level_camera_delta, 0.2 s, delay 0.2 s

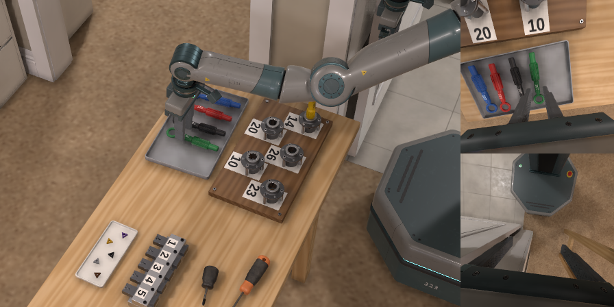R 459 1571 1638, 0 100 0, -43 0 -90, 128. L -119 1531 1290, -8 100 4, -42 0 -91, 30. Camera 2353, 0 78 62, 100 0 0

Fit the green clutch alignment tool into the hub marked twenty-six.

R500500500500500500500 L499522500500500500500
